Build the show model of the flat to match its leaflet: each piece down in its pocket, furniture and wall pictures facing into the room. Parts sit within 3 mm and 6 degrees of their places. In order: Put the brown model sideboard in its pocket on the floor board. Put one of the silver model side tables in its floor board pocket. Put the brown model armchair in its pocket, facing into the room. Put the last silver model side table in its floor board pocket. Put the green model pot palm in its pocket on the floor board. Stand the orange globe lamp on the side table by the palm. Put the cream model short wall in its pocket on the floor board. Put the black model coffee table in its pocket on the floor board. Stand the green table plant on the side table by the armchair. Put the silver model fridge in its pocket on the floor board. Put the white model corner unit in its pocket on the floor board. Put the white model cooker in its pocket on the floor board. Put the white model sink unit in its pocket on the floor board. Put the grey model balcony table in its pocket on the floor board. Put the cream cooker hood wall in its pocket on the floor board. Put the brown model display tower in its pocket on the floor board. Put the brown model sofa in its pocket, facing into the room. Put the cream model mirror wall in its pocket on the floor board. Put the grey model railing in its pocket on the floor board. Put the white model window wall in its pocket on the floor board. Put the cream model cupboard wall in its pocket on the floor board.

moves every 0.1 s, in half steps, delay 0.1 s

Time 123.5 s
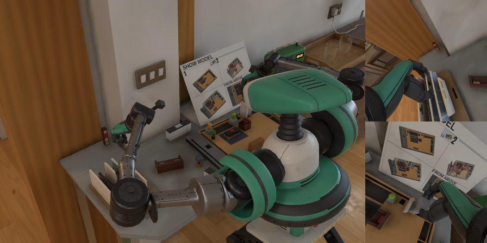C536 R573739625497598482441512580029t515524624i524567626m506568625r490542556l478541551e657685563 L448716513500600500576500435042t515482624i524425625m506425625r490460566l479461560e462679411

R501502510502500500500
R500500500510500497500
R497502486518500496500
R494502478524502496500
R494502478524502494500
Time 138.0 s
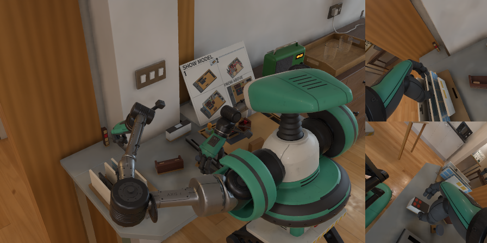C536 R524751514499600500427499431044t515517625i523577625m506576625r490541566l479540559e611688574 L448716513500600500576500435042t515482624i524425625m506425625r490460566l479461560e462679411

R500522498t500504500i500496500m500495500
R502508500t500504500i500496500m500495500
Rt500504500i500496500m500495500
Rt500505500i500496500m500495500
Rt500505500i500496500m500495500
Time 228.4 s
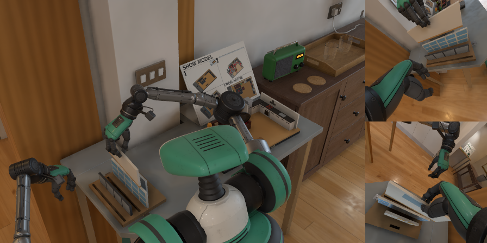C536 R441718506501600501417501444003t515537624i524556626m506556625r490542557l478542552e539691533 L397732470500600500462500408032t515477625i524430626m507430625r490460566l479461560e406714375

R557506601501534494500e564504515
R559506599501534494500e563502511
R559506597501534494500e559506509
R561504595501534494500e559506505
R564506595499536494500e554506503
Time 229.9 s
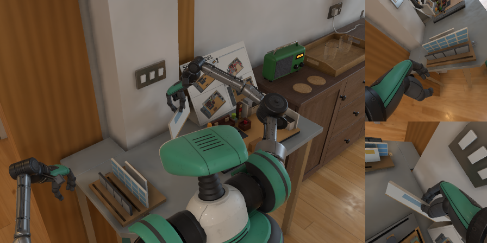C536 R493723578514599491407516534003t515537624i524556626m506556625r490542556l478542551e579696536 L397732471500600500462500408032t515477625i524430626m507430625r490460566l479461560e406714375

R589506575497536494500e524506494
R591506572497536494500e522508494
R590504570496538496500e518504494
R594506566496538496500e516502495
R596504564496536496500
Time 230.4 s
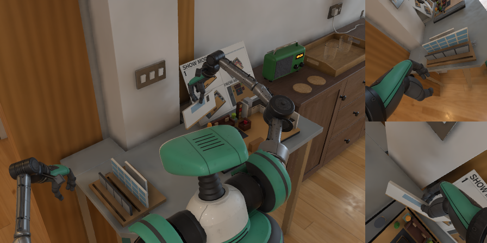C536 R515725597514598483424522561003t515537624i524556626m506556625r490542556l478542551e584698535 L397732471500600500462500408032t515477625i524430626m507430625r490460566l479461560e406714375

R589512556496532496500
R574526548498528496500
R551538532498520496500
R525544514500510498500
R506536503
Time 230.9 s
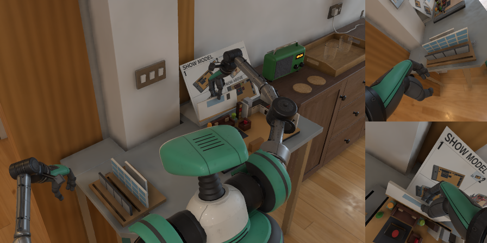C536 R536730610511596476443526578003t515537624i524556626m506556625r490542556l478542551e587700534 L397731471500600500462500408032t515477625i524430626m507430625r490460566l479461560e406714375

hold
hold
hold
R500498498
hold
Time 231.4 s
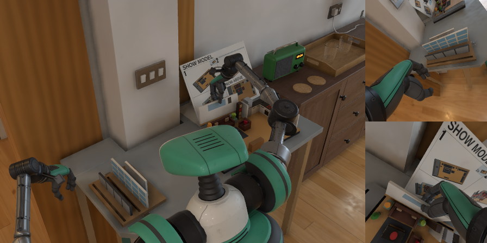C536 R537735611511597476444526579003t515537624i524556626m506556625r490542556l478542551e588702534 L397731471500600500462500408032t515477625i524430626m507430625r490460566l479461560e406714375

hold
R502510500503500506500
R504520500505500510500
R508526495503500508500
R505520492
R501514494
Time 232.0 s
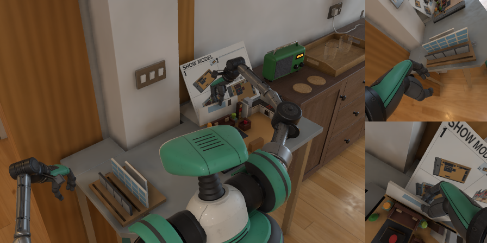C536 R537738611507597478443522579003t515537624i524556626m506556625r490542556l478542551e592704533 L397731471500600500462500408032t515477625i524430626m507430625r490460566l479461560e406714375

R500508500
R496506504
R497504506502500502500
R505500494513500509500
R516498479523502516500
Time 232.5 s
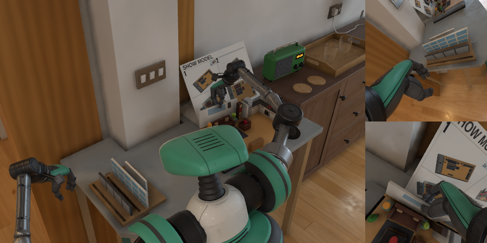C536 R537741611506597478443521579003t515537624i524556626m506556625r490542556l478542551e593705533 L397731471500600500462500408032t515477625i524430626m507430625r490460566l479461560e406714375

R523498470528504520500
R520500474526502518500 L502498498
R511504485517500509500
R504508496510500499500
R498510498507500491500
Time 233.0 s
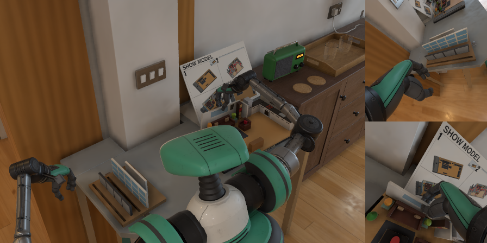C536 R540742606493600498442497582003t515537624i524556626m506556625r490542556l478542551e609712523 L398731470500600500462500408032t515477625i524430626m507430625r490460566l479461560e406714375

R494512495505500490500
R493508493503500494500
R495506494
R498502498
hold
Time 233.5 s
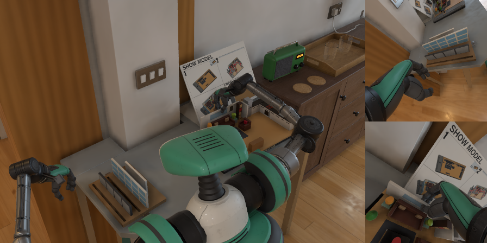C536 R539744605498600503442497582003t515537624i524556626m506556625r490542556l478542551e610713523 L397731470500600500462500408032t515477625i524430626m507430625r490460566l479461560e406714375

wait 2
Rt502510497i499495498m499495498
R500502500t501503499i500498499m500498499
Rt500499500i500501500m500501500
R500500500t500499500i500501500
Rt500499500i500502500m500502500
R500496500t500498500i500503500m500503500
R502482500t500494500i500507500m500506500r500499501l500499501
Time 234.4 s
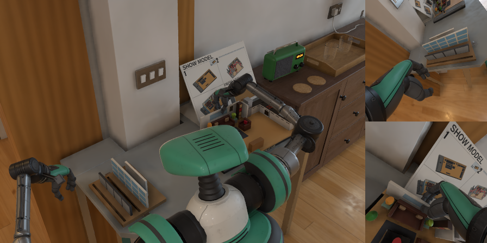C536 R539744605498600502442497582007t515535624i524558625m506558625r490542556l478542551e610713523 L397732470500600500462500408032t515477625i524430626m507430625r490460566l479461560e406714375

R502466500m500506500r500497503l500498504
R500454498r500499506l500499503
R500450498r500499505l501498504
R498464500l501498503
Rr500500502l501499503
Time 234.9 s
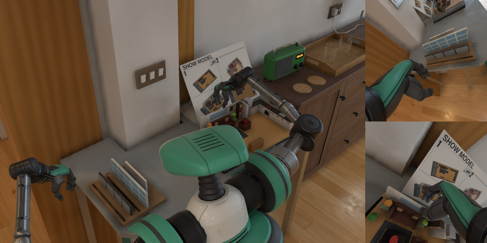C536 R539735605498600503442497582019t515530624i524564626m506564625r490540562l478539556e608711524 L397731470500600500462500408032t515477625i524430626m507430625r490460566l479461560e406714375

Rr500500502
Rr500500502l500500502
R502500498r500500502
Rr500500502l500500501
R491500489500496500500t500497500i500503500m500503500l500501501
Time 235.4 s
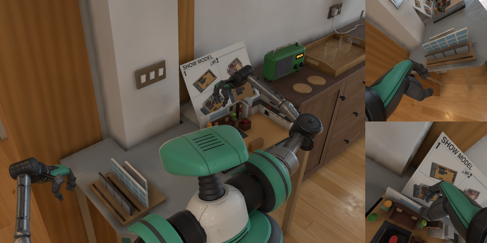C536 R539734605498600502442497582020t515529624i524564626m506564625r490540565l478538559e608711524 L397731470500600500462500408032t515477625i524430626m507430625r490460566l479461560e406714375

R471500472500488498500
R449500450500478498500m500503500
R432500430500470500500
R423500418500466500500e500494502
R418500415498464500500e495490506
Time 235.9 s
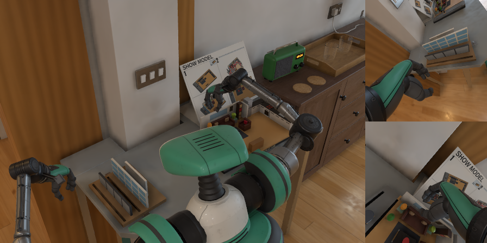C536 R526735592499600502427497569026t515526624i524567626m506567625r490540566l478539560e608711524 L397732470500600500462500408032t515477625i524430626m507430625r490460566l479461560e406713375

R416500413498464500500e487488511
R418504413498464500500e483490516
R416502413500462500500e477488518
R416500415500462500500e472482519 Le498500500
R416500415498462500500
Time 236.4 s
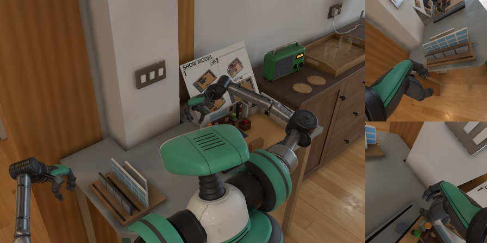C536 R507735572499600502411498545026t515526624i524567626m506568625r490540566l478539560e605708526 L397731471500600500462500408032t515477625i524430626m507430625r490460566l479461560e406713374

R418500415498464500500
R418500415498464500500
R418502413500464500500
R418500413500464500500e442476523
R416502413500464500500e436476524
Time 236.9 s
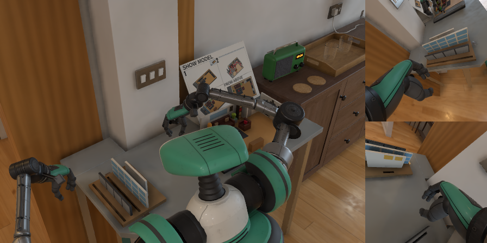C536 R486736549499600501401499514026t515526624i524567626m506568625r490540566l478539560e593704532 L397731470500600500462500408032t515477625i524430626m507430625r490460566l479461560e406713374

R416500415500464500500e426478523
R418502415498464500500e421480519
R418502415498464500500e415480515
R418500415500464500500
R416500415500462500500
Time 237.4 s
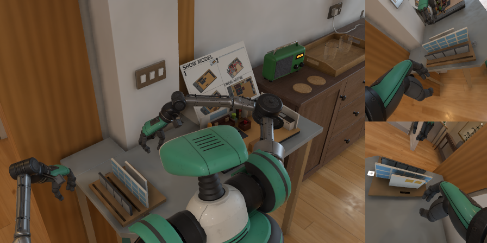C536 R465736527500600500402500482026t515526624i524567626m506568625r490540566l478539560e574698538 L397731470500600500462500408032t515477625i524430626m507430625r490460566l479461560e406713374

R418502413500462500500
R418504415500464500500e397492493
R418508415500464502500e400496487
R420512417500466502500e400504481
R427522422500468500500e402514476
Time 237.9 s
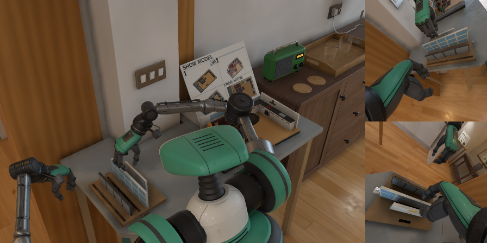C536 R444737505501600501413501451026t515526624i524567626m506568625r490540566l478539560e548696537 L397731470500600500462500408032t515477625i524430626m507430625r490460566l479461560e406713374

R440528437500474500500e420518477
R458540457500482502500e446524485
R478532478500490502500e473518492
R493518491
hold
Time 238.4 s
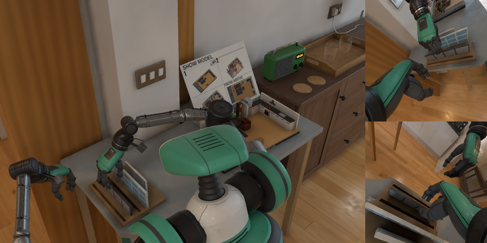C536 R432745493501600501423502437026t515526624i524567626m506568625r490540566l478539560e530700532 L397731470500600500462500408032t515477625i524430626m507430625r490460566l479461560e406713374

R500500500
hold
R500510500t500506500i500494500m500495500
R500528500
R500540502498500502500i500494500m500495500
R500540502t500504500i500494500m500495500
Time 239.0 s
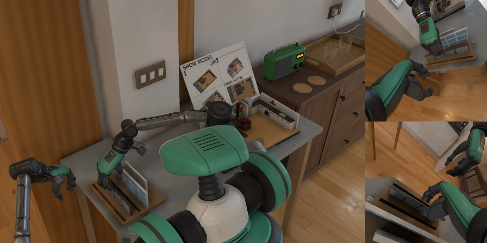C536 R432749493501600501423501437016t515531624i524562626m506563625r490540566l478539560e529702532 L397731470500600500462500408032t515477625i524430626m507430625r490460566l479461560e406713374

R500528502t500504500i500494500m500495500
R500512500t500504500i500494500m500495500
Rt500505500i500493500m500494500
Rt501500500i499498500m500494500
Ri499499499m500494500
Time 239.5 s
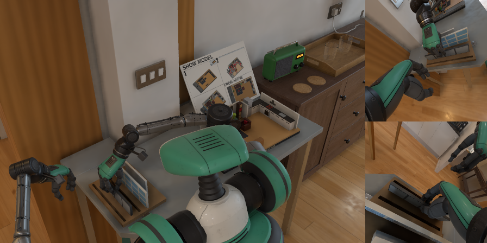C536 R432754493500600500423500437005t515535625i525555627m506556626r490540566l478539560e530705533 L397731470500600500462500408032t515477625i524430626m507430625r490460566l479461560e406713374

Rt501506498i499495498m500499499
Rt501513496i499493498m500498498r500500498l501500498
Rt501518494i498491497m499496496r500500497
Ri498490497m499494497l501500497
R502486500r500500497
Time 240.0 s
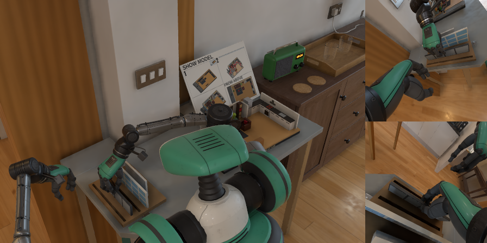C536 R432754493500600500423500437003t515536624i524554626m506554625r490540564l479539558e530705533 L397732470500600500462500408032t515477625i524430626m507430625r490460566l479461560e406713374

R502462500r500500497l501500497e500476496
R504430504502500500500i497490496r500500497
R511404507
R525394514502500498500t502516495r500500497l500500498
R540398525504500498500e530454499
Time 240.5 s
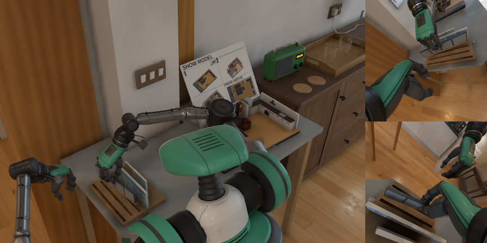C536 R433739494500600501422501437003t514536624i525552626m506555626r490540560l479539555e531699532 L397731470500600500462500408032t515477625i524430626m507430625r490460566l479461560e406713374

R560420539506502495500e551462508
R579448551506502495500t503516495r500501498l500501498e566478516
R591476558505502494500e580496521
R596494562507502493500e588504520
R596504564509502493500m500493496r499502499l500501499e586510517
